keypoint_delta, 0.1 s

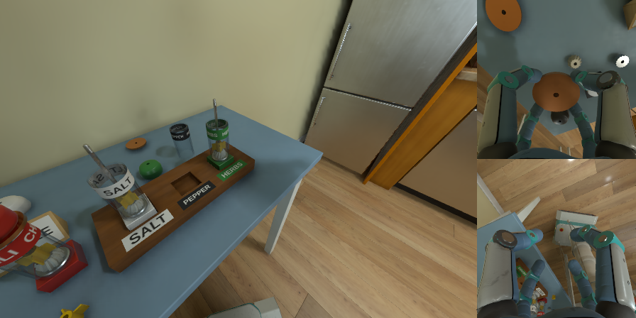R 355 4 222, 0 100 -1, -40 -1 -91, 49, tips 0 -31 123, 32 0 123, 0 31 123, -32 0 123. L -512 194 -46, 0 100 0, 53 0 85, 51, tips 0 31 123, 32 0 123, 0 -33 123, -32 0 123. Base. Head -13 42. Camera 1129, 0 67 74, 100 0 0

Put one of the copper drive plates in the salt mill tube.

R500500500502500505498500497t500500500i500500500m500500500r500500500 L530472536492500486508500511t500490496i485500495m500516495r515500495 B500500500 E500499
